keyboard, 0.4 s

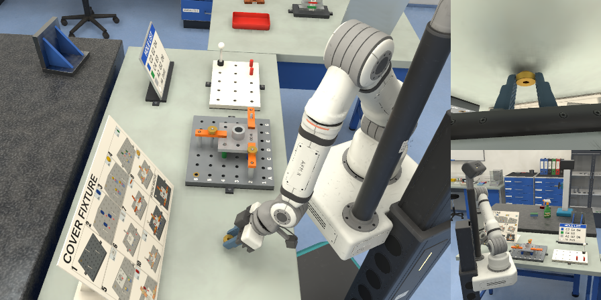R 54 943 630, -54 82 17, -28 1 -96, 27. Base. Camera 1816, 3 70 71, 100 -4 0

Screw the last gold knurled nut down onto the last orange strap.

> f7 x9
